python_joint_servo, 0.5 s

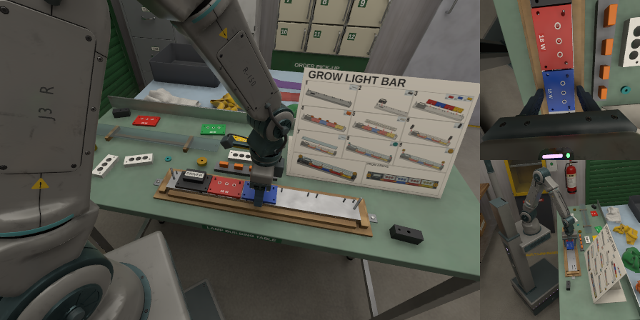R joints 62 23 -16 126 12 33 -138, 157 -385 40, 0 1 -100, 77 -64 0, 66. Torso joints 494. Base. Camera -132 -162 509, 62 -35 -71, -48 -88 1
arm.servo_j([1.083, 0.408, -0.283, 2.191, 0.216, 0.571, -2.407])
arm.gripper.move(0.066)
torso.move(0.494)
base.move(0.000, 0.000, 0.000)

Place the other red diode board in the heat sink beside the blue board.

arm.servo_j([0.977, 0.346, -0.333, 2.183, 0.197, 0.642, -2.199])
